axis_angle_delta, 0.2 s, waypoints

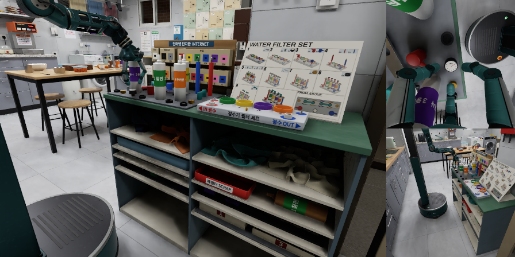R 446 -79 839, 0 0 -100, -77 64 0, 52, tips 0 -34 153, 30 17 153, -30 17 153. Base. Camera -231 -885 983, 78 52 -35, 56 -83 2

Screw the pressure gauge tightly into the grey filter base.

position: -0.1 0.0 -3.0; rotation: 0.11 -0.18 -0.98 0.9; gripper: 5.1; thumb: 0.0 0.2 0.0; index: -0.1 -0.1 0.0; middle: 0.1 -0.1 0.0
